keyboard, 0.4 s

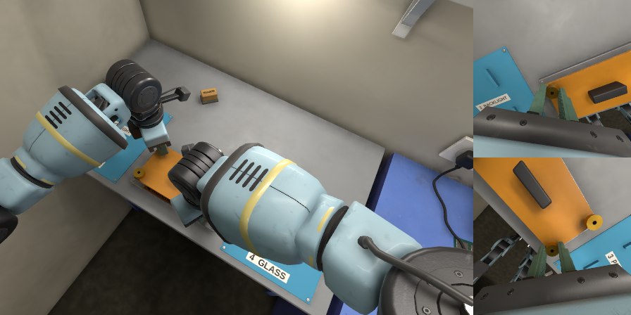R -40 566 155, -1 100 -1, 82 1 57, 24. L -159 566 321, 1 100 1, 40 0 -92, 23. Base. Camera 624, 4 89 46, 100 -4 0

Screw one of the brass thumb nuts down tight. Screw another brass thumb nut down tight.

R> e18 x13 L> r1 e17 x13
